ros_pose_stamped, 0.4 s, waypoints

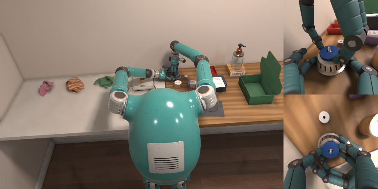R 648 -136 42, -2 -1 -100, -91 41 1, 40, tips 0 -31 145, 12 26 146, -12 27 146. L 645 -130 19, 24 -92 -31, -97 -21 -14, 78, tips 0 41 146, 12 -69 147, -12 -40 147. Base. Camera -953 37 1216, 76 5 -65, 0 -100 -8
right_pose: {position: {x: 0.6481, y: -0.1363, z: 0.0419}, orientation: {x: 0.545, y: -0.838, z: 0.001, w: 0.011}}
right_gripper: {position: 0.0400}
right_thumb: {thumb_x: 0.0000, thumb_y: -0.0306, thumb_z: 0.1452}
right_index: {index_x: 0.0115, index_y: 0.0264, index_z: 0.1463}
right_middle: {middle_x: -0.0115, middle_y: 0.0266, middle_z: 0.1464}
left_pose: {position: {x: 0.6452, y: -0.1305, z: 0.0188}, orientation: {x: 0.605, y: -0.540, z: 0.489, w: 0.322}}
left_gripper: {position: 0.0784}
left_thumb: {thumb_x: 0.0000, thumb_y: 0.0408, thumb_z: 0.1461}
left_index: {index_x: 0.0115, index_y: -0.0691, index_z: 0.1468}
left_middle: {middle_x: -0.0115, middle_y: -0.0402, middle_z: 0.1470}
base: {forward: 0.0000, left: 0.0000, turn_left: 0.000}

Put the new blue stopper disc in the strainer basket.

right_pose: {position: {x: 0.6492, y: -0.1370, z: 0.0469}, orientation: {x: 0.539, y: -0.842, z: 0.001, w: 0.011}}
right_gripper: {position: 0.0468}
right_thumb: {thumb_x: 0.0000, thumb_y: -0.0340, thumb_z: 0.1452}
right_index: {index_x: 0.0115, index_y: 0.0294, index_z: 0.1464}
right_middle: {middle_x: -0.0115, middle_y: 0.0295, middle_z: 0.1464}
left_pose: {position: {x: 0.6440, y: -0.1312, z: 0.0126}, orientation: {x: 0.605, y: -0.543, z: 0.487, w: 0.320}}
left_gripper: {position: 0.0633}
left_thumb: {thumb_x: 0.0000, thumb_y: 0.0311, thumb_z: 0.1451}
left_index: {index_x: 0.0115, index_y: -0.0690, index_z: 0.1469}
left_middle: {middle_x: -0.0115, middle_y: -0.0188, middle_z: 0.1437}
base: {forward: 0.0001, left: 0.0000, turn_left: 0.000}
